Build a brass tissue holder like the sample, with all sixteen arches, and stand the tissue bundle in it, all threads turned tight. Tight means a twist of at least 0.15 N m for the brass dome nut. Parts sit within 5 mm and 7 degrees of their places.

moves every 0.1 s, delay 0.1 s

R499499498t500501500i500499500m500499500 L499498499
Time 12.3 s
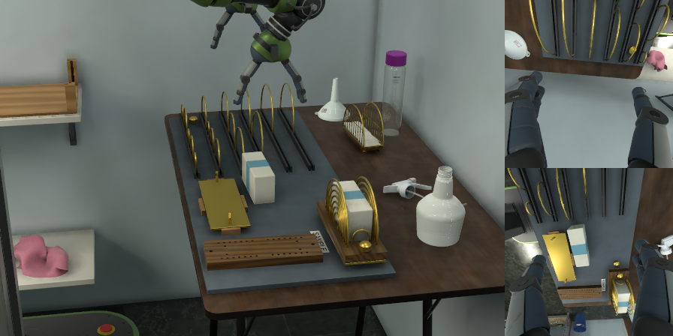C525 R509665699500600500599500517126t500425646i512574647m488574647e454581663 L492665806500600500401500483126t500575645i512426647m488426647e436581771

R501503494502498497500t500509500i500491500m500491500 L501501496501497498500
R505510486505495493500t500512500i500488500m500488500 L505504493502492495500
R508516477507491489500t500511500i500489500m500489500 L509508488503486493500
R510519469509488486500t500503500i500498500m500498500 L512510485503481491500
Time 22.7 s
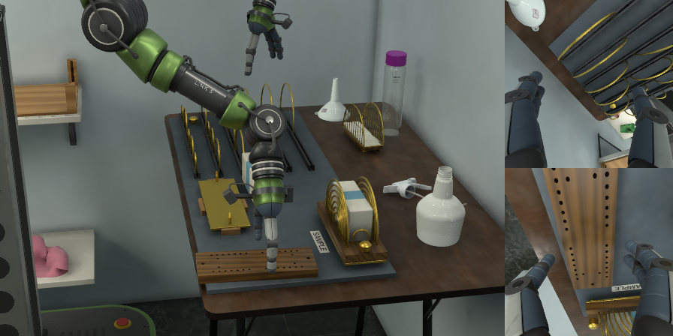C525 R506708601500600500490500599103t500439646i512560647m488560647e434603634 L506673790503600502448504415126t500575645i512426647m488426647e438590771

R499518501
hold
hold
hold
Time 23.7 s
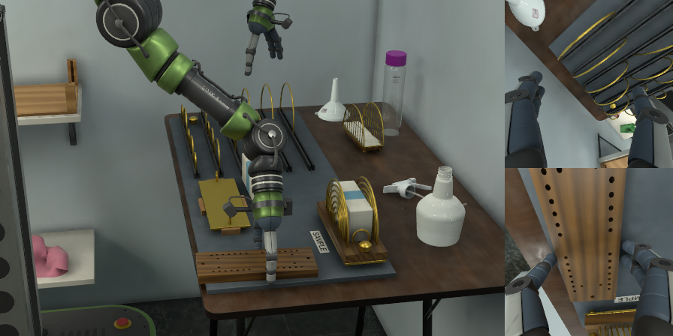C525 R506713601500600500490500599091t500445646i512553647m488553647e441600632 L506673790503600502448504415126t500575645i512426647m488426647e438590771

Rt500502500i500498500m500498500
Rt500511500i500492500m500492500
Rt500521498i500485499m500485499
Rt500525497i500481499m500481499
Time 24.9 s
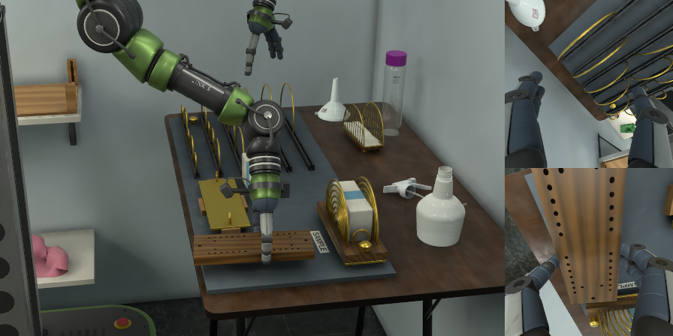C525 R504704604500600500498500600079t500452645i512548647m488548647e430604635 L506673790503600502448504415126t500575645i512426647m488426647e438590771

R477494531500524500500
R476496531501524501500
R476497531501524501500
R476497530501525500500
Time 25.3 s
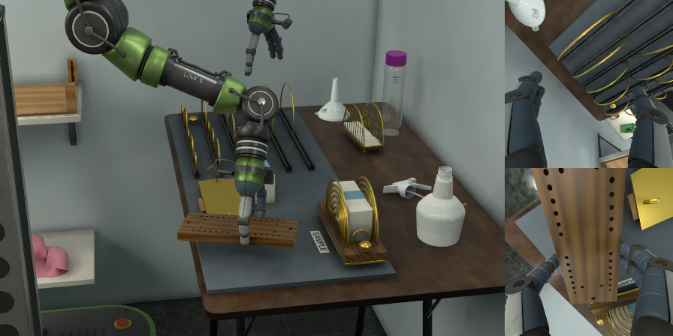C525 R497701614501600500524500597079t500452645i512548647m488548647e424605638 L506673790503600502448504415126t500575645i512426647m488426647e438590771

R477497530501525500500
R476498531501524500500
R477498531501524501500
R476498531501524501500
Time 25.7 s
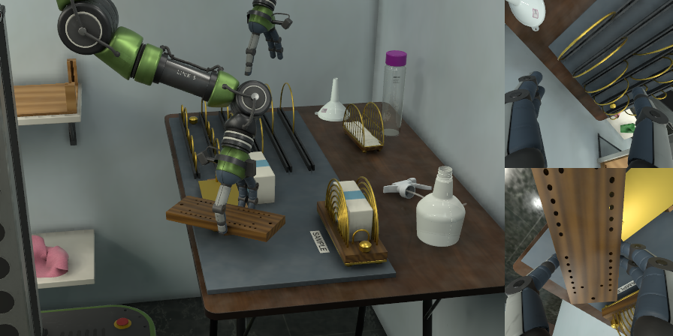C525 R489701624501600500550499587079t500452645i512548647m488548647e420606640 L506673790503600502448504415126t500575645i512426647m488426647e438590771

R476498531501525501500
R477498531501525500500
R476499531500524500500
R476499531501524500500
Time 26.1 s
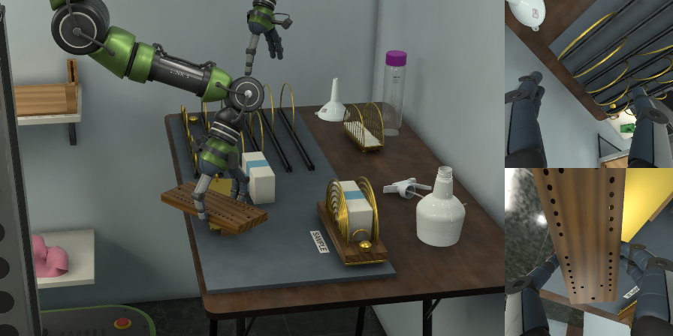C525 R482700634501600500572499570079t500452645i512548647m488548647e416606640 L506673790503600502448504415126t500575645i512426647m488426647e438590771

R476499530501524500500
R476498530501524500500
R476498530501524500500
R477498531501525500500
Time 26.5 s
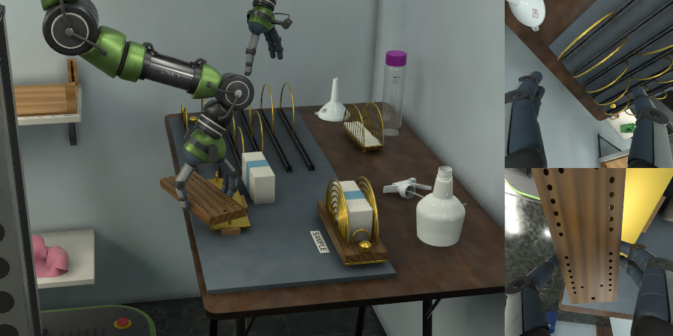C525 R474700644501600500588499548079t500452645i512548647m488548647e411607640 L506673790503600502448503415126t500575645i512426647m488426647e438590771

R478499529501523500500
R481499525501520500500
R485499518501514500500
R491499510501508500500
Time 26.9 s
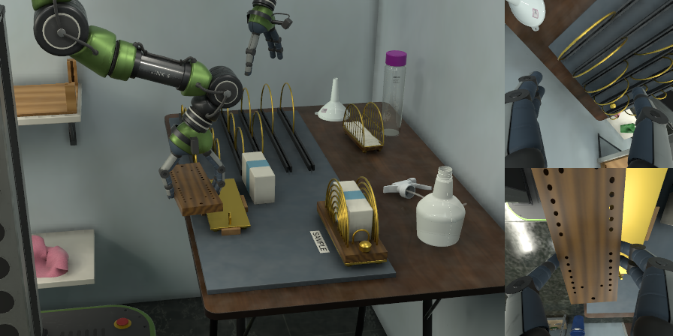C525 R467700653502600500597498523079t500452645i512548647m488548647e407607640 L506673790503600502448503415126t500575645i512426647m488426647e438590771

hold
hold
hold
hold
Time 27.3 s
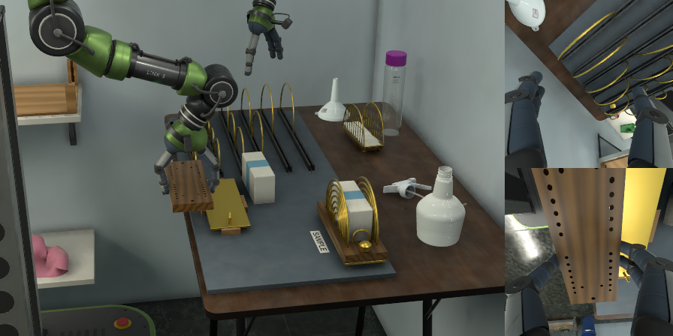C525 R465700656502600500599498517079t500452645i512548647m488548647e405607639 L506673790503600502448503415126t500575645i512426647m488426647e439590771

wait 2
R514496500501501501500
R529494501502501501500
R546492502502501501500
R551494502503501501500
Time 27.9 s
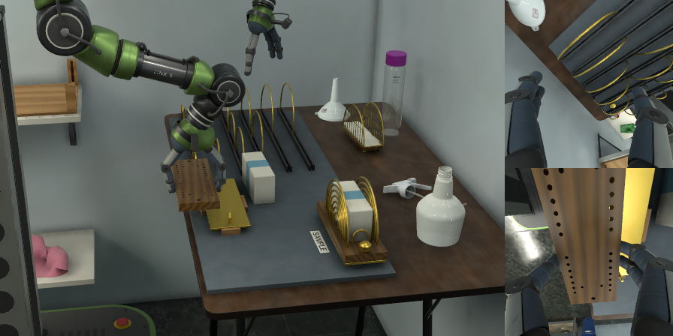C525 R470699656501600501599499516079t500452645i512548647m488548647e409607640 L506673790503600502448504415126t500575645i512426647m488426647e439590771

R543501501
R529509500
R513510500
R504506500500500500500
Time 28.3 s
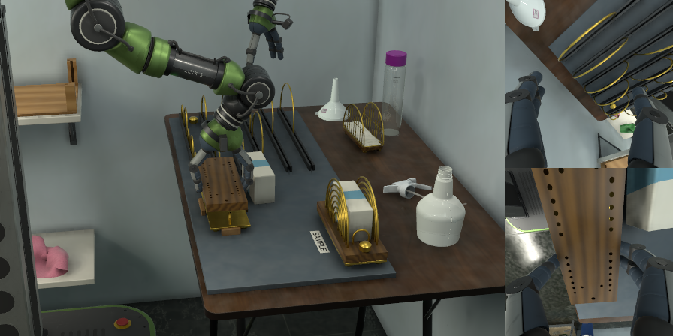C525 R483700657500600503599500515079t500452645i512548647m488548647e424605643 L507674790503600502448503415126t500575645i512426647m488426647e438590771

hold
hold
hold
hold
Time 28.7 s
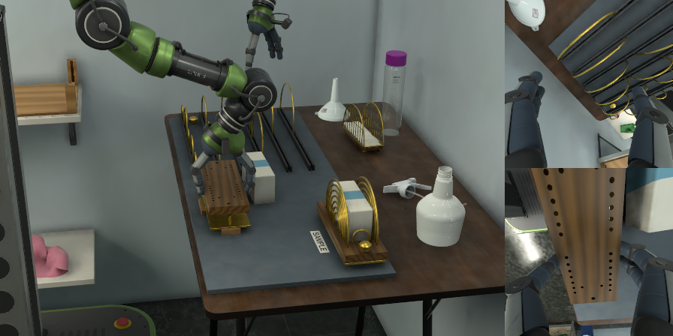C525 R484701657500600503599500515079t500452645i512548647m488548647e426605643 L506673790503600502448504415126t500575645i512426647m488426647e438590771

hold
hold
R499501499
R499504499
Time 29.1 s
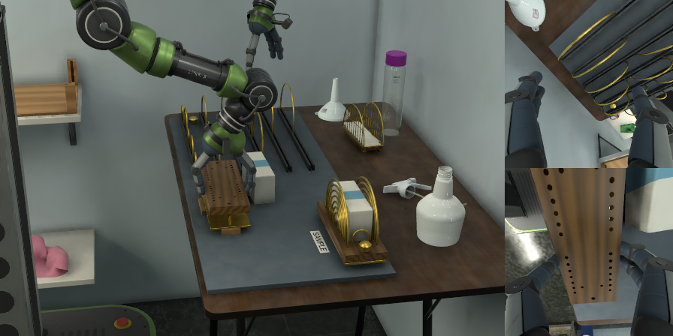C525 R484702657500600503599500515079t500452645i512548647m488548647e426605643 L506674790503600502448503415126t500575645i512426647m488426647e438590771

R499506499
R500506500
R499507500
R499508500
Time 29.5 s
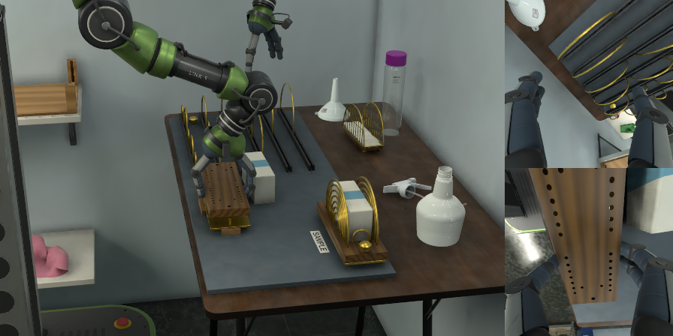C525 R484703657500600503599500515079t500451645i512547647m488547646e428604644 L506673790503600502448504415126t500575645i512426647m488426647e438590771

R499499500
hold
hold
R499498499
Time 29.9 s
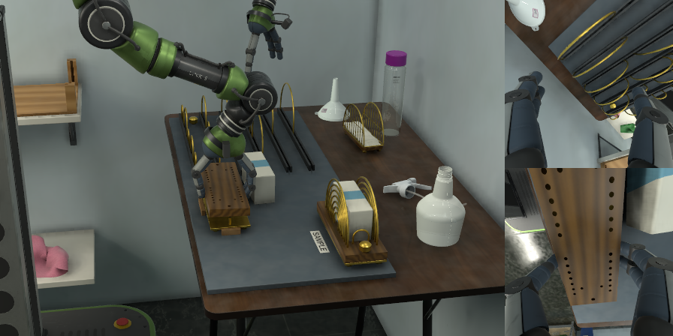C525 R484703657500600503599500515079t500451645i512547646m488547646e428604644 L506674790503600502448503415126t500575645i512426647m488426647e439590771

hold
hold
R498495500
R499491500
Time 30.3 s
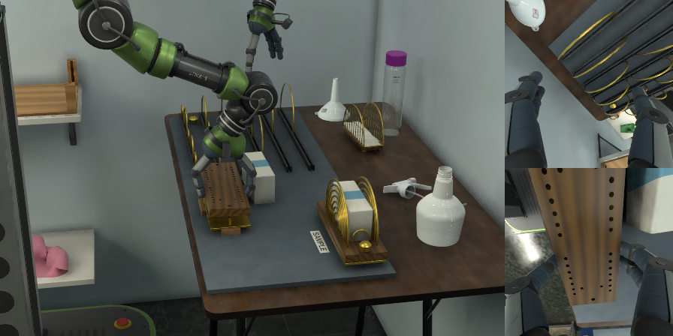C525 R484703657500600503599500515079t500451645i512547646m488547646e428604644 L506673790503600502448503415126t500575645i512426647m488426647e438590771

R499489500
R499489500
R499492500
hold
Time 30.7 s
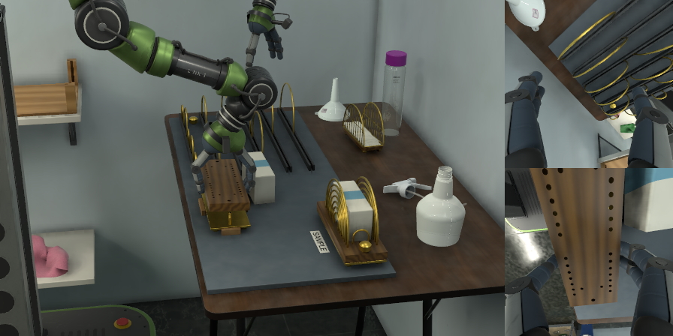C525 R484700657500600503599500515079t500451645i512547646m488547646e426605643 L506673790503600502448503415126t500575645i512426647m488426647e438590771

hold
R499498499
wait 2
R487499498t500527498i500479498m500479498
R474498497
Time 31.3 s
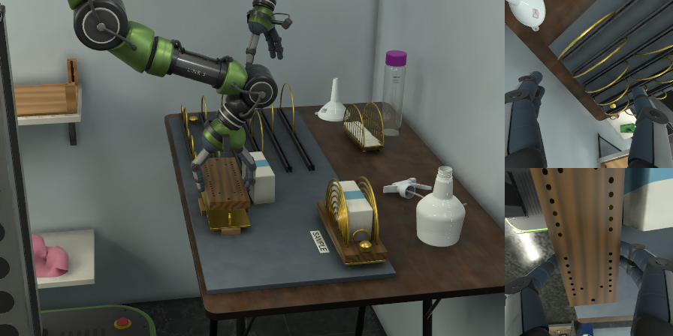C525 R484699657500600503599500515079t500451645i512547646m488547646e425605643 L506673790503600502448503415126t500575645i512426647m488426647e438590771

R460498495501500499500
R454498494
R456498494501500498500
R464498495
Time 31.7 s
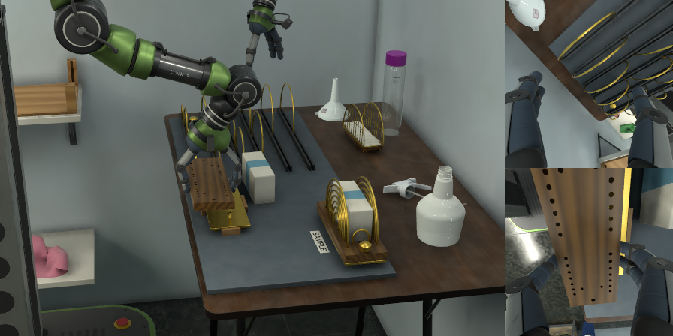C525 R474699655500600504599499515079t500451645i512547646m488547646e414606641 L506674790503600502448503415126t500575645i512426647m488426647e438590771

R477498497
hold
hold
hold
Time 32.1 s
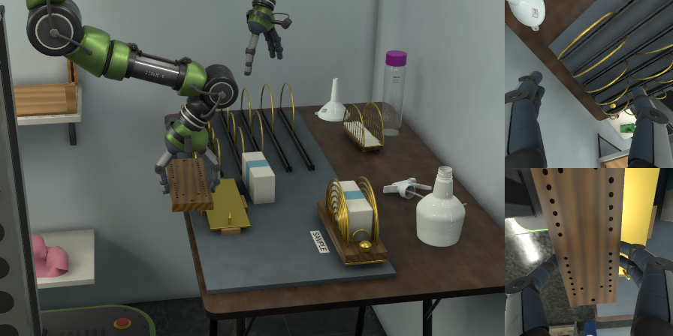C525 R465699654502600504599498515079t500451645i512547646m488547646e404607639 L506673790503600502448504415126t500575645i512426647m488426647e439590771

hold
hold
hold
R513498500
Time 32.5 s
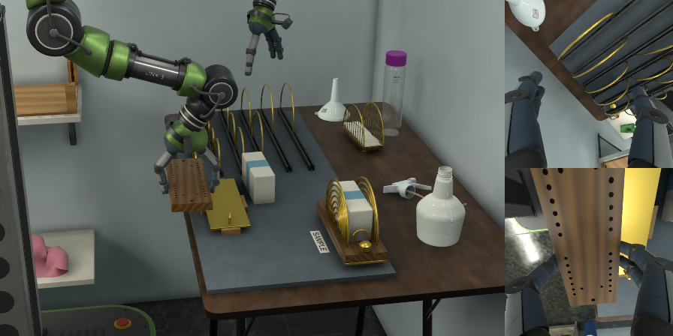C525 R465699654501600504599498515079t500451645i512547646m488547646e404607639 L506673790503600502448503415126t500575645i512426647m488426647e439590771

R529497500
R546496500501500500500
R553497500
R544504500501499500500
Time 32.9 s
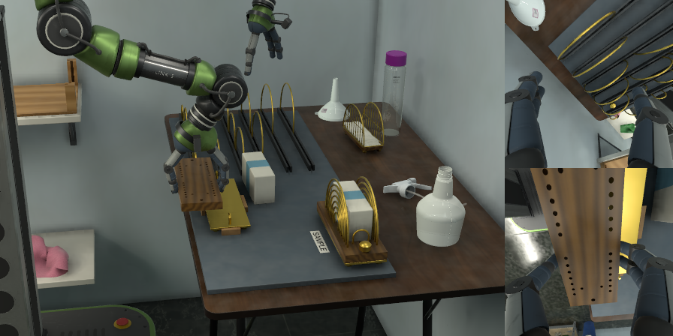C525 R472699654501600504599498515079t500451645i512547646m488547646e411607640 L506673790503600502448504415126t500575645i512426647m488426647e439590771

R529511500
R513512499
hold
hold
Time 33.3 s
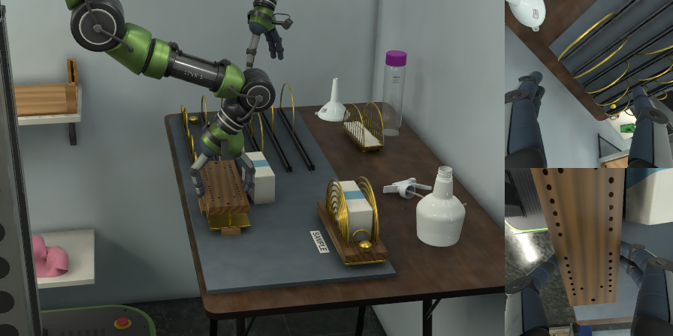C525 R484701655501600505599498516079t500451645i512547646m488547646e425605643 L507674790503600502448503415126t500575645i512426647m488426647e438590771

hold
hold
R500499500
R500500500
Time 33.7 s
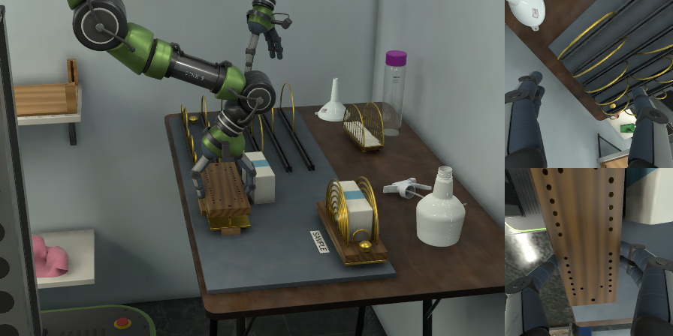C525 R484702655501600505599498516079t500451645i512547646m488547646e425605643 L506673790503600502448504415126t500575645i512426647m488426647e438590771

R499502500
R499504500
R499506500
R499506500
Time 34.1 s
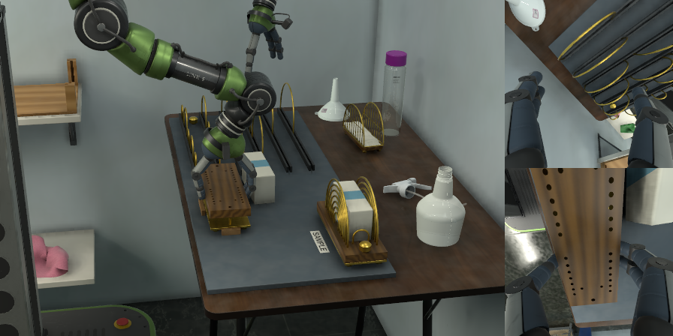C525 R484703655501600505599498516079t500451645i512547646m488547646e426605643 L506673790503600502448503415126t500575645i512426647m488426647e438590771

R499507500
R499507500
R499508500
R499508500
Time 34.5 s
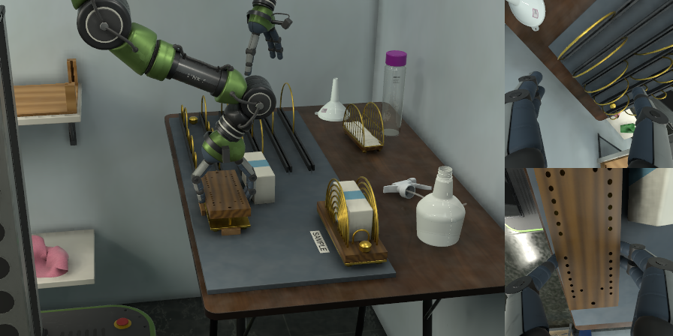C525 R484705655501600505599498516079t500451645i512547646m488547646e428604643 L506673790503600502448504415126t500575645i512426647m488426647e438590771

R499508500
R499499500
hold
hold
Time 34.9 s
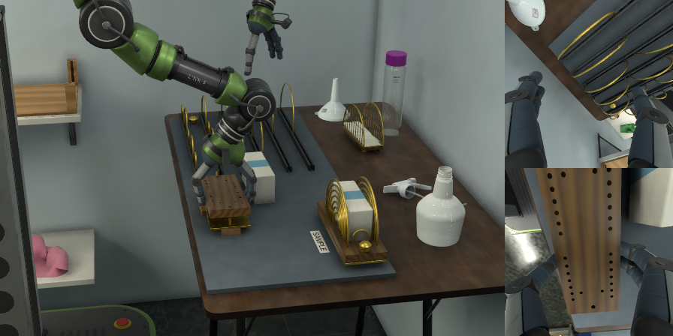C525 R484706655502600505599498516079t500451645i512547646m488547646e429604643 L506673790503600502448504415126t500575645i512426647m488426647e439589771

hold
hold
hold
hold
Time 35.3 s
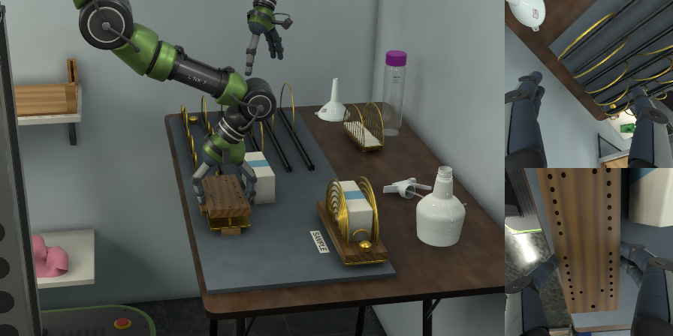C525 R484706655501600505599498516079t500451645i512547646m488547646e428604643 L506674790503600502448503415126t500575645i512426647m488426647e438590771

hold
R500500500
R500501500
R500502500501499499500
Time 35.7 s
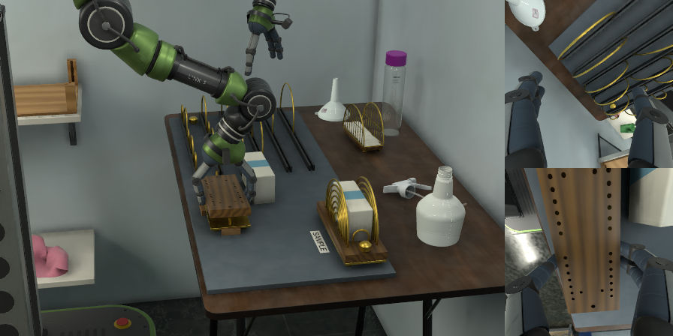C525 R484706655501600505599498516079t500451645i512547646m488547646e428604643 L506673790503600502448504415126t500575645i512426647m488426647e438590771

R500502500
R501501500500499500500
R501501500500499500500
hold
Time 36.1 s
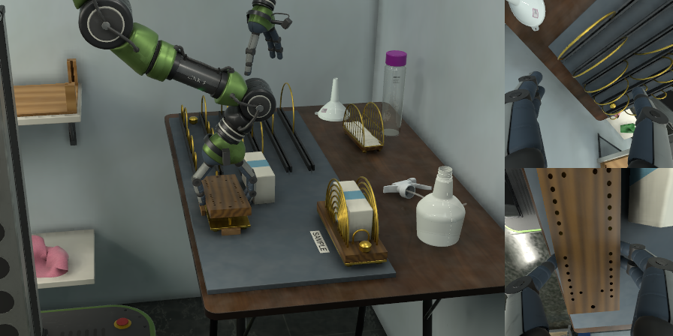C525 R485706655502600506599497517079t500451645i512547646m488547646e428604643 L506673790503600502448504415126t500575645i512426647m488426647e438590771

hold
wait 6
R499501500
R499501500500501500500
R498501500
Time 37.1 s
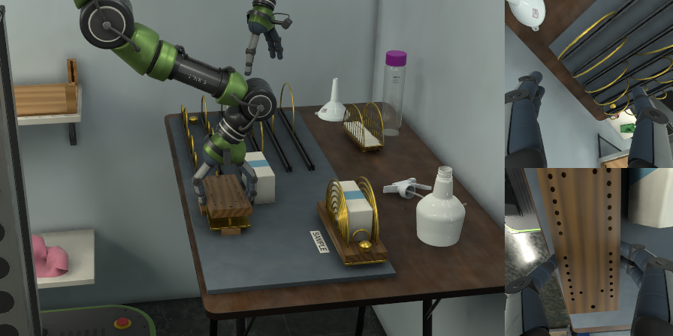C525 R485706655502600506598497517079t500451645i512547646m488547646e429604643 L506673790503600502448504415126t500575645i512426647m488426647e439590771

hold
hold
R498501500500501500500
hold
hold
hold
hold
R498502500
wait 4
R497501500500501500500
hold
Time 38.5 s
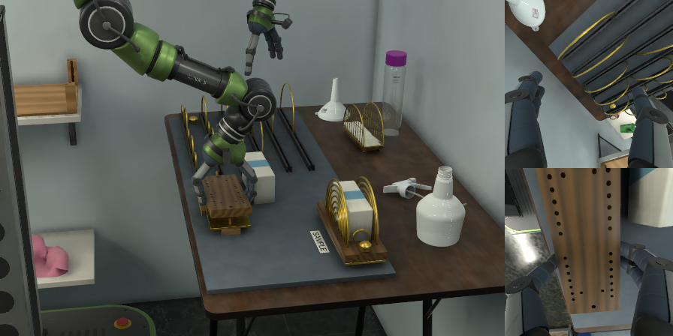C525 R485706655502600505599497516079t500451645i512547646m488547646e429604643 L506673790503600502448504415126t500575645i512426647m488426647e438590771

R497501500500502500500
R497502500
hold
R497501499
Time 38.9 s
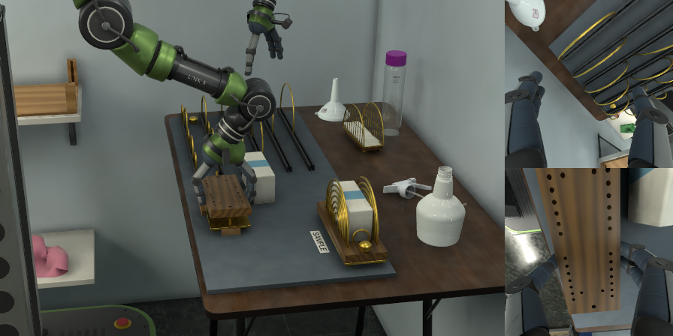C525 R485706655502600505599497515079t500451645i512547646m488547646e428604643 L506673790503600502448504415126t500575645i512426647m488426647e438590771

R496501499500502500500
hold
R497502500
hold
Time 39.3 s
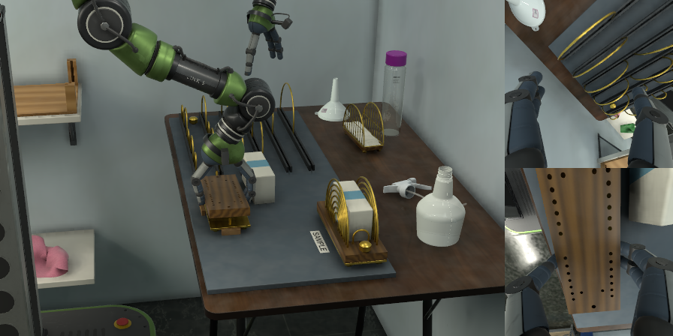C525 R484706655502600505599497514079t500451645i512547646m488547646e428604643 L506673790503600502448503415126t500575645i512426647m488426647e438590771

R498501500
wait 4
R497501500
hold
R497502500500502500500
R497501500
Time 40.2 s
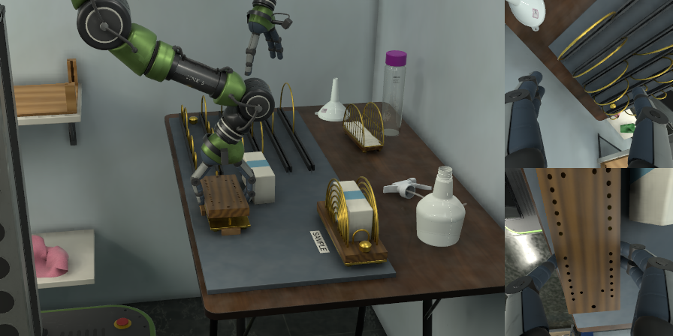C525 R484706655502600505599497514079t500451645i512547646m488547646e427604643 L506673790503600502448504415126t500575645i512426647m488426647e438590771

hold
R497501500
R497502500501502500500
hold
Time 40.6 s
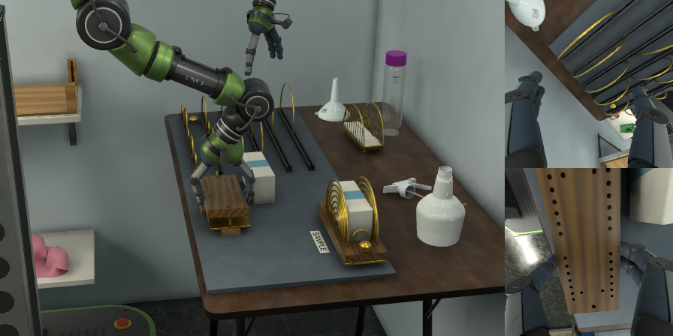C525 R484706655502600505599497513079t500451645i512547646m488547646e427605643 L506673790503600502448504415126t500575645i512426647m488426647e438590771

R497501500
R498501500500501500500
R498501500
hold
hold
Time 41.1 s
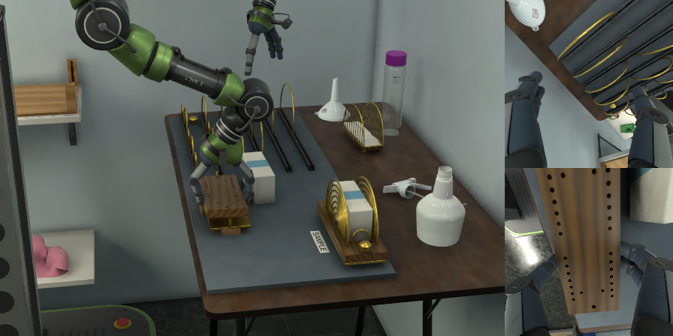C525 R483706655502600505599497512079t500451645i512547646m488547646e427605643 L506673790503600502448504415126t500575645i512426647m488426647e438590771

hold
hold
R499502500500500500500
hold
R499501500
R500501500500500500500
R500501500500499500500
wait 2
R501501500
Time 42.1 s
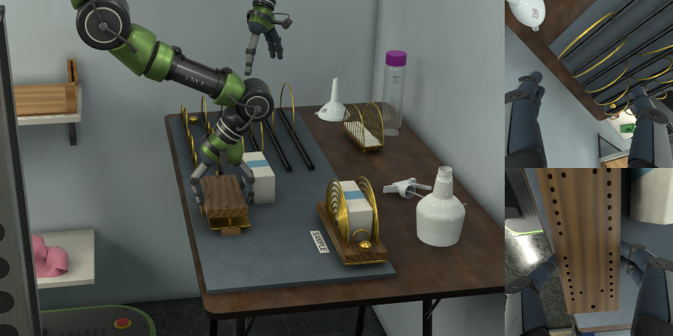C525 R483706655502600505599498513079t500451645i512547646m488547646e427604643 L506673790503600502448504415126t500575645i512426647m488426647e438590771

R501501500500499500500
hold
R501501500
R501501500500499500500
hold
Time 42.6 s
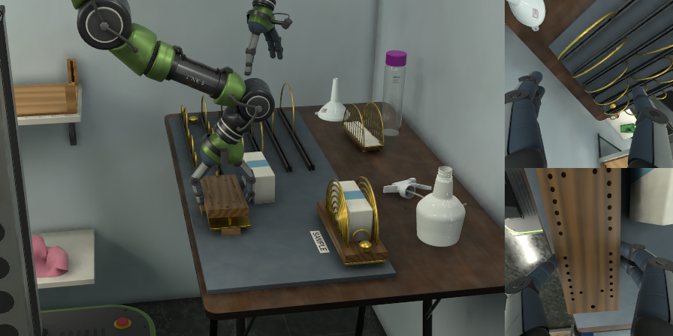C525 R484706655502600505599498514079t500451645i512547646m488547646e428604643 L506673790503600502448504415126t500575645i512426647m488426647e439590771

hold
R501501500500499500500
hold
hold
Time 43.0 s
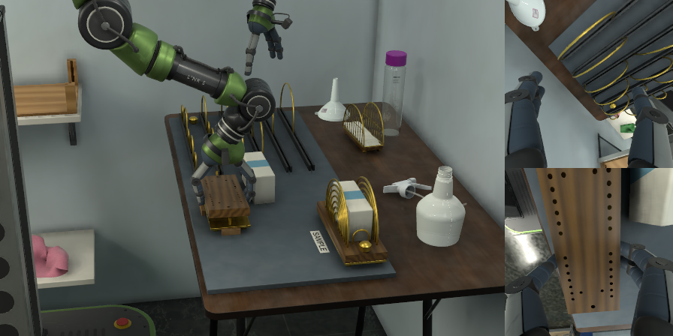C525 R484706655501600505599498515079t500451645i512547646m488547646e428604643 L506673790503600502448504415126t500575645i512426647m488426647e438590771

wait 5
R500502500500499500500
hold
R500501500
R501501500501499500500
hold
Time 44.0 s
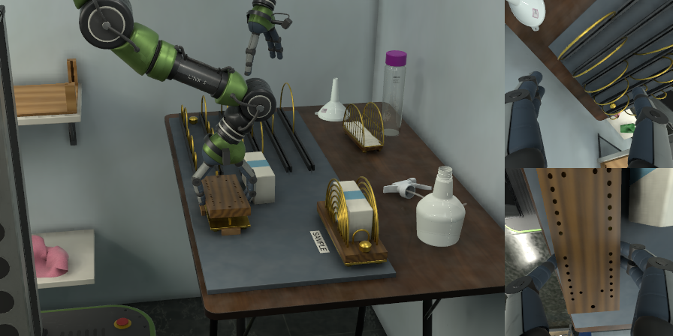C525 R484706655501600505599498516079t500451645i512547646m488547646e429604643 L506673790503600502448504415126t500575645i512426647m488426647e439590771

R501501500500498500500
hold
hold
R500501500
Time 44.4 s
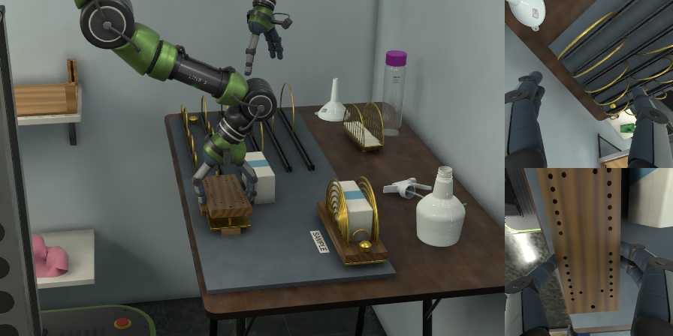C525 R485706655501600505598498517079t500451645i512547646m488547646e429604643 L506673790503600502448504415126t500575645i512426647m488426647e439590771

R501501500500499500500
hold
hold
R501501500500498499500
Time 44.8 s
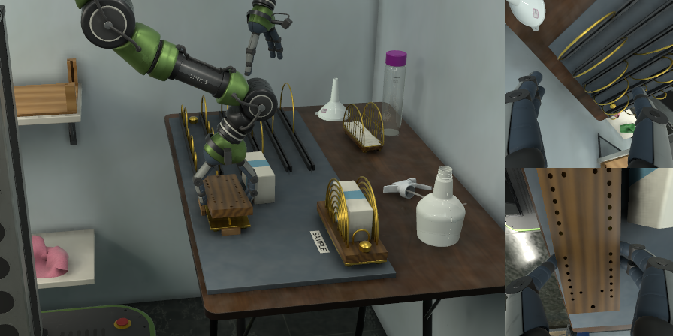C525 R485706655501600505598498518079t500451645i512547646m488547646e429604643 L506673790503600502448504415126t500575645i512426647m488426647e438590771

hold
hold
hold
R500501500
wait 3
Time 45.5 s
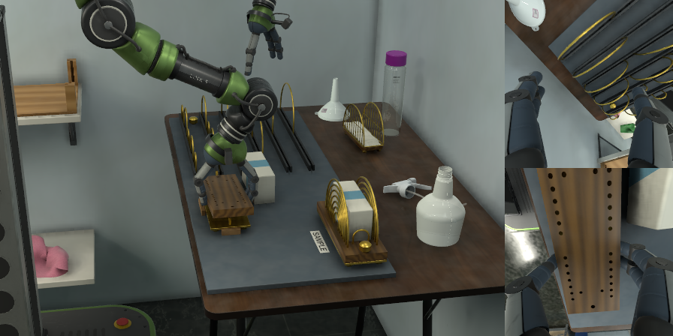C525 R485706655502600505598497519079t500451645i512547646m488547646e429604643 L506673790503600502448504415126t500575645i512426647m488426647e438590771

hold
R500501500500499500500
R501501500
hold
R501501500500498500500
R501501500
hold
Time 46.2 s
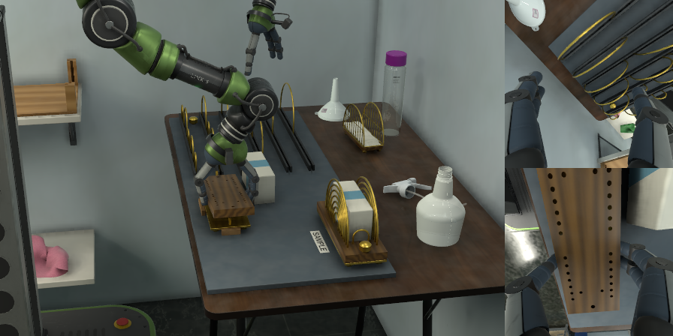C525 R486706655501600505598498519079t500451645i512547646m488547646e430604643 L506673790503600502448504415126t500575645i512426647m488426647e438590771

R501501500
hold
hold
R500501500500499500500
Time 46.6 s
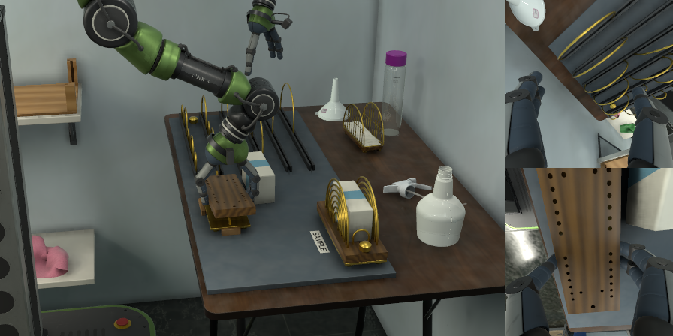C525 R486706655501600505598498520079t500451645i512547646m488547646e430604644 L506673790503600502448504415126t500575645i512426647m488426647e438590771

hold
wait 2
R499496498503500500500
R498490497505501501500
R497486495509502502500
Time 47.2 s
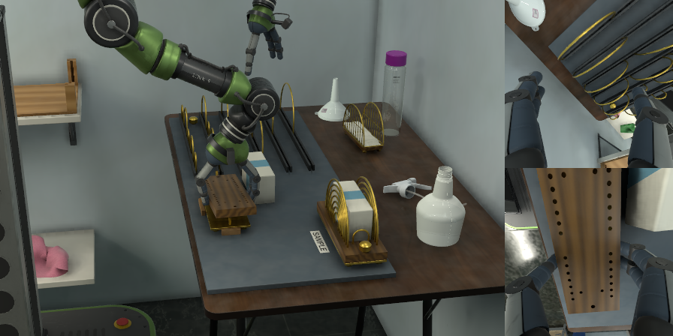C525 R486706655501600506598498521079t500451645i512547646m488547646e430604644 L506673790503600502448504415126t500575645i512426647m488426647e438590771

R496485495512503502500
R495490500511503502500
R495495506
R496498512
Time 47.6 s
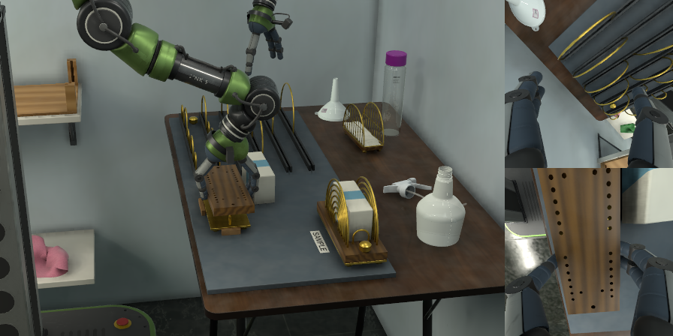C525 R485702654499599517598498518079t500451645i512547646m488547646e428604642 L506673790503600502448503415126t500575645i512426647m488426647e438590771

R497499513
R498499510
R499499506
hold
